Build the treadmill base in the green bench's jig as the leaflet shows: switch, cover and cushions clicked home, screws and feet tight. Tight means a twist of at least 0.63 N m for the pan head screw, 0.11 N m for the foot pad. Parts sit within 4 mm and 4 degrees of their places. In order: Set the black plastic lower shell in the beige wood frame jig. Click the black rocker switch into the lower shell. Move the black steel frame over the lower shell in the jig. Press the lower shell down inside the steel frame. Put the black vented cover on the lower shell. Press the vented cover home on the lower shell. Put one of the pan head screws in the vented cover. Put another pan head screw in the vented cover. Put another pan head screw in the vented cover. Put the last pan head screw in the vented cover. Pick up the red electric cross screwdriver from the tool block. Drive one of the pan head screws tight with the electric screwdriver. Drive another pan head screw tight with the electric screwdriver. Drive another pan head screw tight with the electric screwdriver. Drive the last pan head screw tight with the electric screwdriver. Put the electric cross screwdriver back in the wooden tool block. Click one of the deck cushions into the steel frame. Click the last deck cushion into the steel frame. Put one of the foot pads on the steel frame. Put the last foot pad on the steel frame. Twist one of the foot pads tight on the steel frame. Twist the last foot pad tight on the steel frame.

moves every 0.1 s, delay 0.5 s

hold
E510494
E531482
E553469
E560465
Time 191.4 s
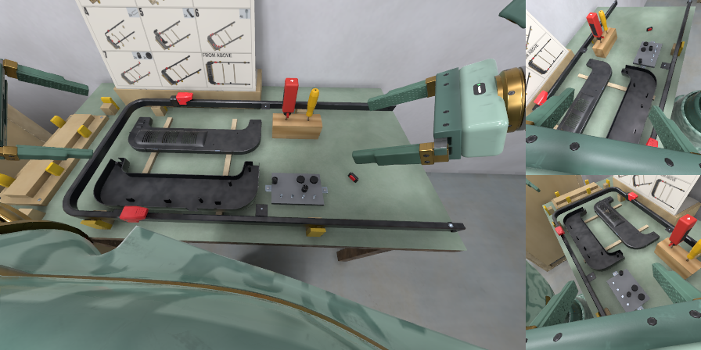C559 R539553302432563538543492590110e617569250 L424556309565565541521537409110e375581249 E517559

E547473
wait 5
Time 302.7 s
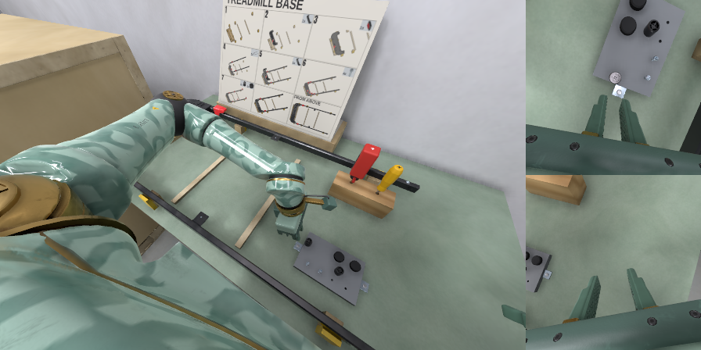C550 R616604254502587550600499497040e608571156 L525626296524596486457497410020e451556338 E532550

hold
L499499500500500500500
hold
L500500500
L501504499
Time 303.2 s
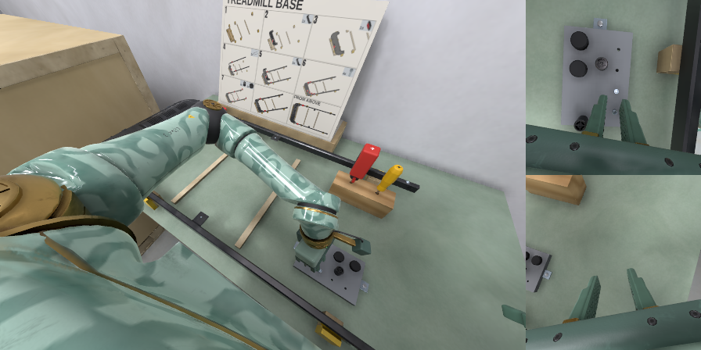C550 R616604254502587550600499497040e608571156 L535628278521596480434499425020e469558334 E532550

L501509497
L502515496
L503518496
L503515497
L502509498
L501505498
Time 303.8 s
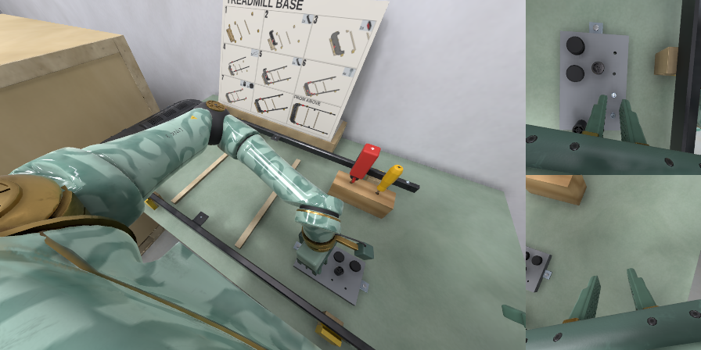C550 R617604254502587550600499497040e608571156 L535628277521596480433499426020e471559334 E532550

hold
hold
L499499500500499500480
hold
hold
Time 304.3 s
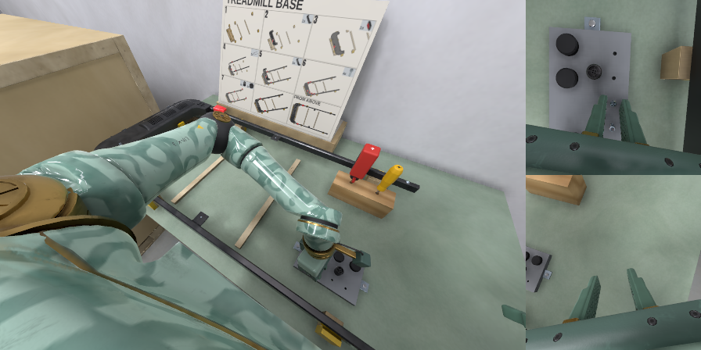C550 R616604254502587550600499497040e608571156 L537635276521596480433499426020e472564332 E532550

hold
hold
hold
L500495500
L500490500
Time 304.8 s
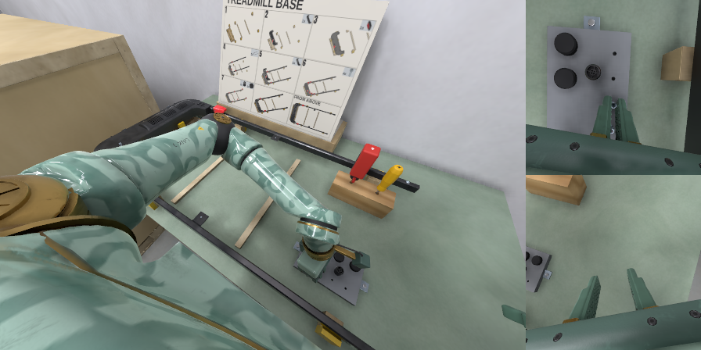C550 R616604254502587550600499497040e608571156 L537636275521596480433499426008e472564331 E532550

L500485500
L499483500
L498482503500498500500
L495483507500495500500
L489481515500491500500e483485509
L483479523500488500500
L477483532500486500500
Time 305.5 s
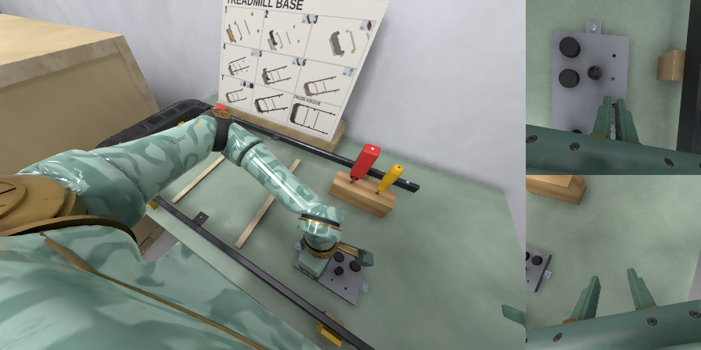C550 R616604254502587550600499497040e608571156 L537633275521596480433499426008e472562332 E532550

L473490538500485500500
L472495544500484500500
L472498547500483501500
L471500547500483501500
L470501546500483500500
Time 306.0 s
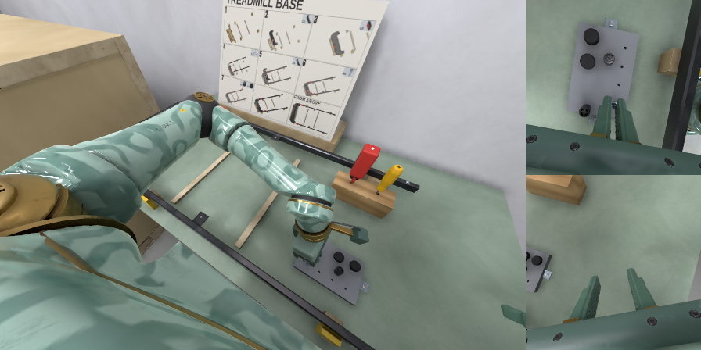C550 R616604254502587550600499497040e608571156 L531622283524596483445499417008e465555336 E532550

L467502543501484500500
L465503541501484501500
L465507536501484501500
L469510531500486500500
L476510522500490500500
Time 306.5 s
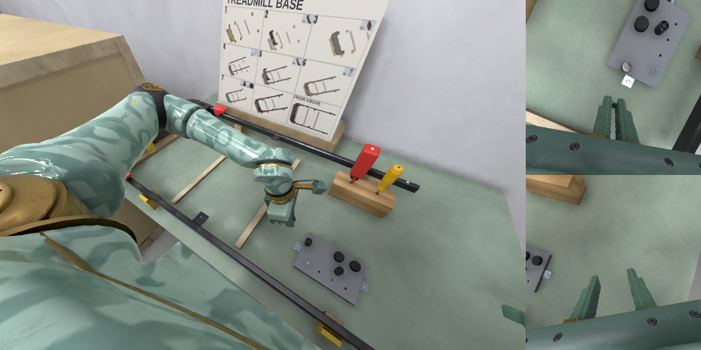C550 R616604254502587550600499497040e608571156 L517620306528596491471499404008e439552339 E532550

L484508514500493500500e486498494
L492505507
hold
hold
hold
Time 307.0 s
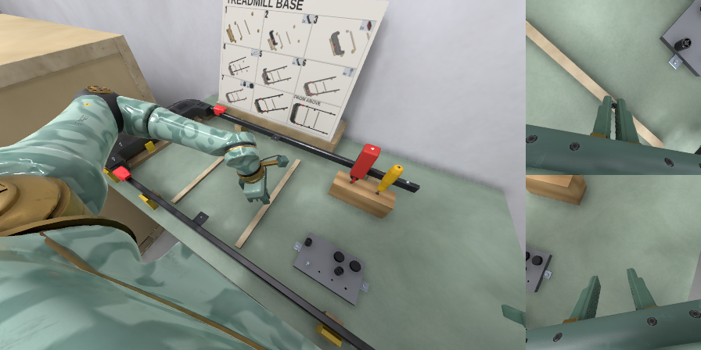C550 R617604254502587550600499497040e608571156 L500623325529596498498499400008e417551333 E532550

B500503500
B502512500
B505525500
B507539500
B508550500
B510557500
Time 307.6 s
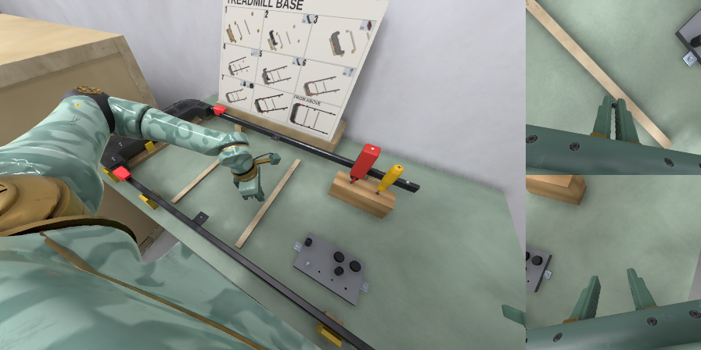C550 R616604254502587550600499497040e608571156 L497625328529596500502499400008e413550331 E532550

B511561501
B511562501
B510559500
B509553500
B507543500
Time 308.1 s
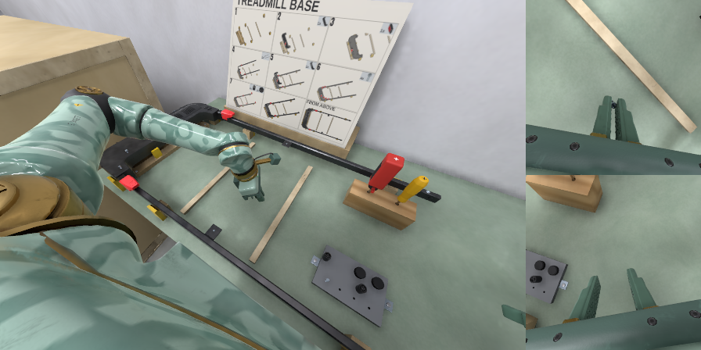C550 R616604254502587550600499497040e610571154 L497625328529596500502499400008e415550330 E532550

B505531500
B503517500
hold
hold
hold
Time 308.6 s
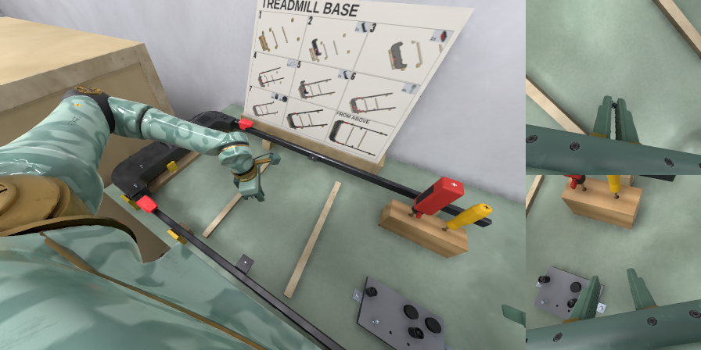C550 R617604254502587550600499497040e610571154 L498625327529596500502499400008e415550330 E532550

hold
hold
hold
L499499500
L493496503500497500500
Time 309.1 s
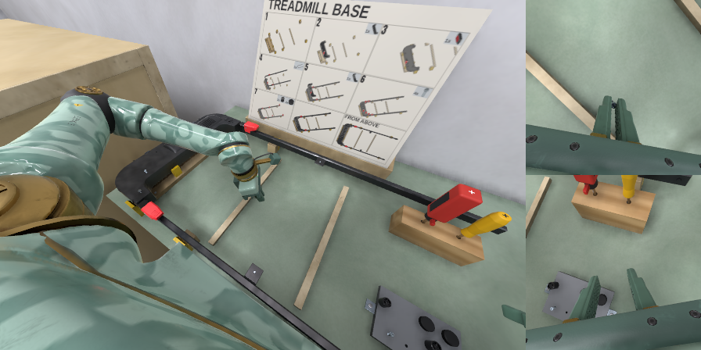C550 R616604254502587550600499497040e607571156 L497625328529596500502499400008e412550332 E532550

L485492507500493500500
L473485512500488500500
L462479517500484500500
L455475521500481500500
L452475522500480500500
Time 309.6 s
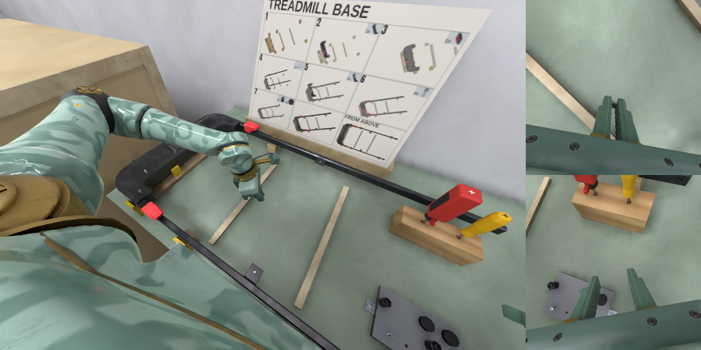C550 R616604254502587550600499497040e608571156 L497625328529596500502499400008e413550331 E532550

L451475522500480501500
L451477522500480501500
L450482523500479500500
L448488524500479500500
L446494524500480501500
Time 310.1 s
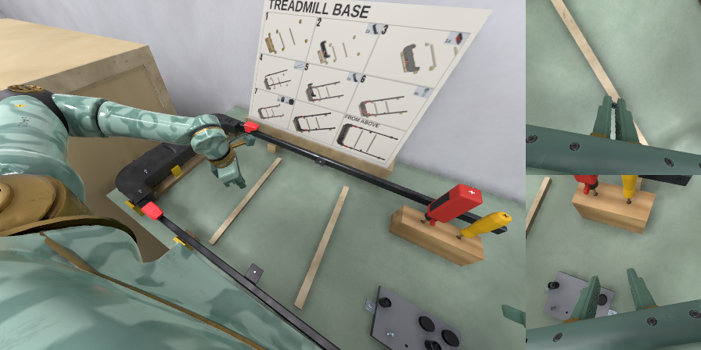C550 R617604254502587550600499497040e608571156 L482617335529596507525499403008e397546322 E532550

L445499524499480501500e483500473
L445500524500479501500e487502475
L446500524500479500500
L445500524500479501500
L445500524500480501500
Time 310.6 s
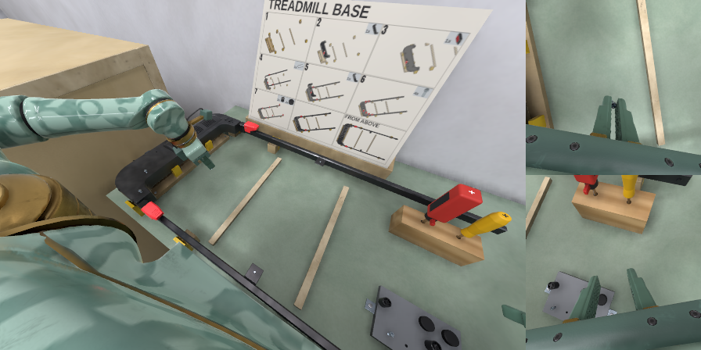C550 R617604254502587550600499497040e608571156 L454606348524596517561499421008e381541304 E532550

L445500524501480501500
L445502524501479501500e498502495
L449506523501480501500e500504500
L455510521500482500500e501504503
L467510515500486501500
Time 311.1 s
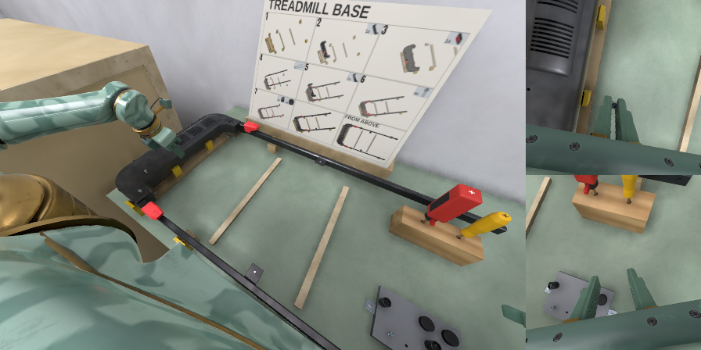C550 R617604254502587550600499497040e608571156 L426606360516596524586499448008e374541292 E532550

L479508509501491501500
L490505505501496501500
L495502502500498500500
hold
L500500500
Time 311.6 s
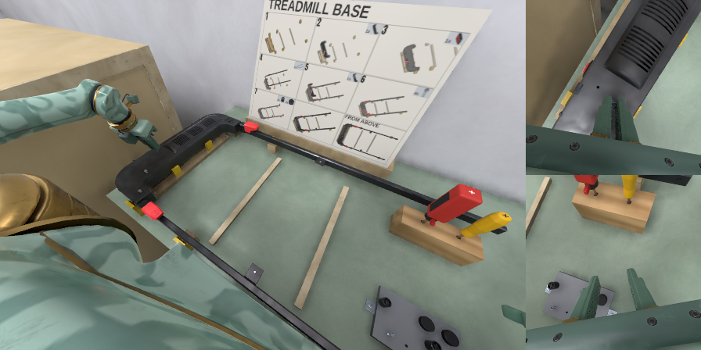C550 R617604254502587550600499497040e608571156 L400609372507596527598499480008e373542289 E532550

hold
hold
hold
hold
hold
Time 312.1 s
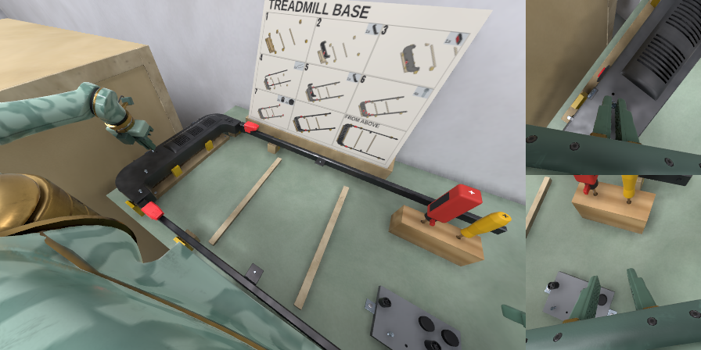C550 R617605254502587550600499497040e608571156 L395611374504596528599499487008e374542291 E532550

hold
L500500503
L499501505501500500500
L500503506
L500503505501500499500
L500504503
L500504501
L500504500
L500504500
L500504500
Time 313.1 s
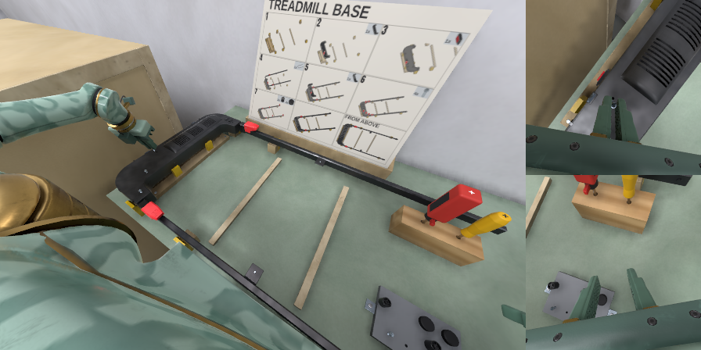C550 R617604254502587550600499497040e608571156 L396612376505596529599499486008e375542292 E532550

hold
L499503499
hold
hold
L500501499
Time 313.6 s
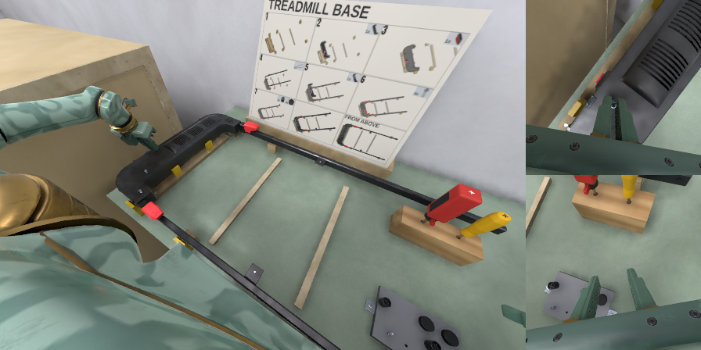C550 R617605254502587550600499497040e608571156 L396614377505595529599499486008e375542293 E532550

L500498499
hold
L499498498
L500501499
L500503500
L500503500
L500503499
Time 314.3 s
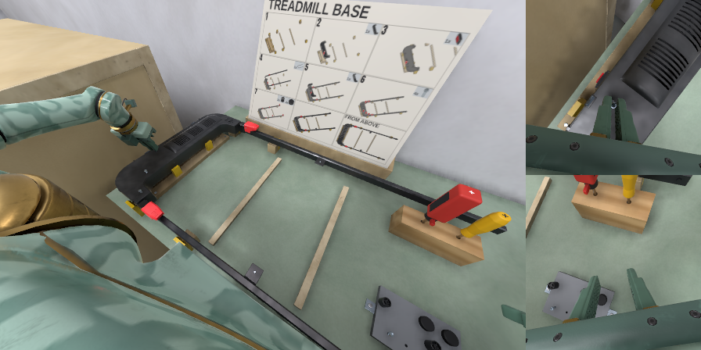C550 R617604254502587550600499497040e608571156 L396614376505595529599499486008e375542293 E532550

hold
hold
L499501499
L499499499
hold
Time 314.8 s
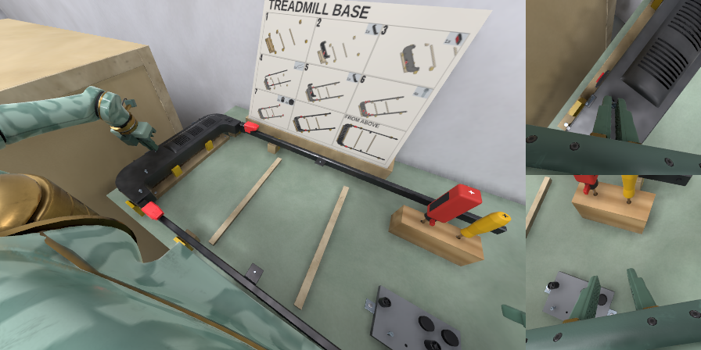C550 R617605254502587550600499497040e608571156 L396614376505595530599499486008e375542293 E532550

hold
L501501500
L501502500
L500503500
hold
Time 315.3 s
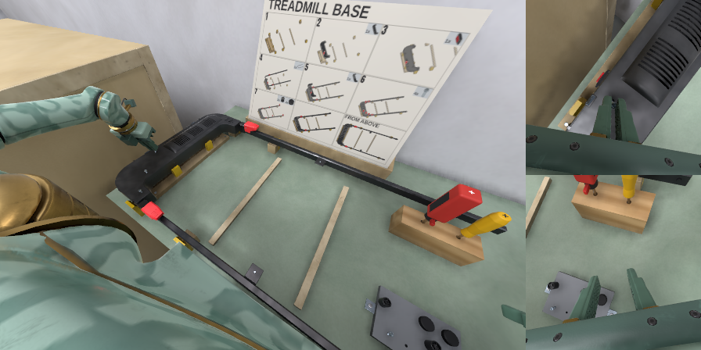C550 R617605254502587550600499497040e608571156 L395614376505595529599499486008e375542293 E532550

hold
L500499498
L500496497
L500492495499500501500
L500491495
L500494497
hold
